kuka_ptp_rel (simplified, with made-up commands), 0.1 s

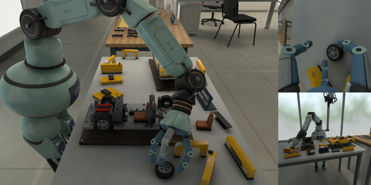R joints 28 61 70 -57 58 -54, 453 -461 52, -33 -67 -67, 28 60 -75, 75, tips 0 -45 147, 39 23 147, -39 23 147. Torso joints 303. Base. Camera 390 -942 550, -2 87 -49, 100 2 0

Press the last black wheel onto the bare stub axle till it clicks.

PTP_REL {A1 0.01, A2 0.73, A3 -0.19, A4 -0.29, A5 -0.30, A6 0.53}
GRIP(74.0)
SET_thumb({thumb_x 0.0, thumb_y 2.5, thumb_z 0.0})
SET_index({index_x -1.9, index_y -1.6, index_z 0.0})
SET_middle({middle_x 2.2, middle_y -1.6, middle_z 0.0})
